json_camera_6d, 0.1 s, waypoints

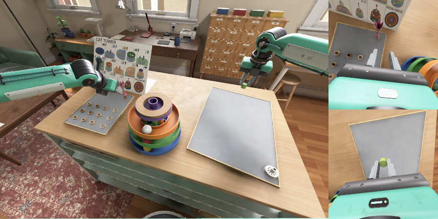R 398 -130 658, 5 59 80, 92 29 -27, 23. L -242 -92 670, 17 16 97, 96 19 -20, 35. Base. Camera 559, 0 -70 -71
{"right": {"position": [0.398, -0.130, 0.658], "rotation": [0.398, -0.750, 0.528, 0.916, 0.294, -0.274], "gripper": 0.023}, "left": {"position": [-0.242, -0.092, 0.670], "rotation": [0.219, -0.968, 0.125, 0.960, 0.192, -0.203], "gripper": 0.035}, "base": [0.000, 0.000, 0.000]}

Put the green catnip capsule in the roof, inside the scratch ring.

{"right": {"position": [0.348, -0.130, 0.631], "rotation": [0.416, -0.740, 0.528, 0.908, 0.308, -0.284], "gripper": 0.018}, "left": {"position": [-0.258, -0.095, 0.715], "rotation": [0.243, -0.970, 0.001, 0.944, 0.237, -0.228], "gripper": 0.035}, "base": [0.000, 0.000, 0.000]}
